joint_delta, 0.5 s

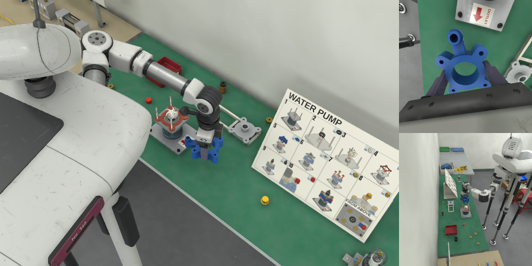R joints -40 97 100 131 91 79 -13, 569 -148 86, 0 0 -100, 98 22 0, 75. Torso joints 668. Base. Camera -206 -543 1250, 55 30 -78, 47 -88 -1

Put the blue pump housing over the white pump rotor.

R441547431500421523178496 B500500500
